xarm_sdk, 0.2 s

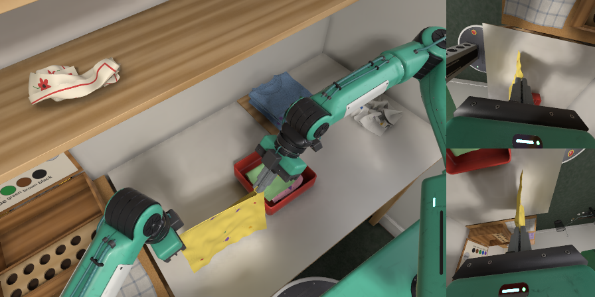R 417 47 261, -2 59 -81, -100 -4 -1, 2. L 410 285 263, 2 -17 -99, 100 5 1, 2. Base. Camera 134 279 938, 52 -26 -81, -53 -84 -7
right.set_servo_cartesian([417.2, 47.1, 260.9, -179.1, 35.9, -86.9])
right.set_gripper_position(15)
left.set_servo_cartesian([410.0, 284.5, 263.0, 179.2, 9.8, 92.8])
left.set_gripper_position(16)
base.move(0.0, 0.0, 0.0)

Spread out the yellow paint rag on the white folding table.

right.set_servo_cartesian([439.4, 48.1, 246.5, -181.5, 35.2, -88.8])
right.set_gripper_position(0)
left.set_servo_cartesian([432.3, 285.5, 248.2, 180.9, 9.9, 93.1])
left.set_gripper_position(40)
